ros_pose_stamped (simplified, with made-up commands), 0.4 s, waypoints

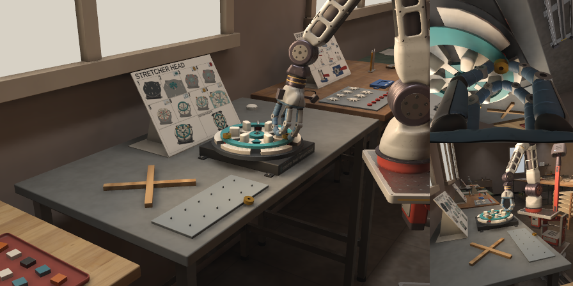R 667 -17 96, 23 10 -97, -41 91 0, 21, tips 18 -18 146, 18 19 146, -18 6 141, -18 -4 141. Base. Camera 770 1427 584, 7 -94 -34, -100 -7 -2
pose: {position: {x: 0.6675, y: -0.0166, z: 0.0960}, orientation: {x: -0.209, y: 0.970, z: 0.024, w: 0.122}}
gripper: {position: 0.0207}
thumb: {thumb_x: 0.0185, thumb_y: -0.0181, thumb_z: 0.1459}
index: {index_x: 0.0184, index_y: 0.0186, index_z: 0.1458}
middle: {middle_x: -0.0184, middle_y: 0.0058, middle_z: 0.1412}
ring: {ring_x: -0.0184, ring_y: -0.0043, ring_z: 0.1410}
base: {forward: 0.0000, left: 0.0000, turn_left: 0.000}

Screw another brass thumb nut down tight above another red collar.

pose: {position: {x: 0.6686, y: -0.0247, z: 0.0966}, orientation: {x: 0.042, y: 0.992, z: -0.007, w: 0.123}}
gripper: {position: 0.0050}
thumb: {thumb_x: 0.0186, thumb_y: 0.0088, thumb_z: 0.1329}
index: {index_x: 0.0184, index_y: -0.0182, index_z: 0.1259}
middle: {middle_x: -0.0184, middle_y: -0.0170, middle_z: 0.1282}
ring: {ring_x: -0.0184, ring_y: 0.0177, ring_z: 0.1280}
base: {forward: 0.0001, left: 0.0001, turn_left: 0.000}
